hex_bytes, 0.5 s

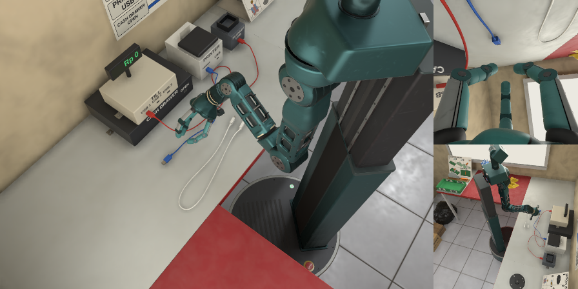R -139 1012 619, -60 57 -55, 27 -51 -82, 32, tips 0 -24 153, 21 12 153, -21 12 153. Base. Camera 1918, -3 87 50, 100 3 0

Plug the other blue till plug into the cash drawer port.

78C8BE9AF79C9A5587C92800800800800800800800800800800800800
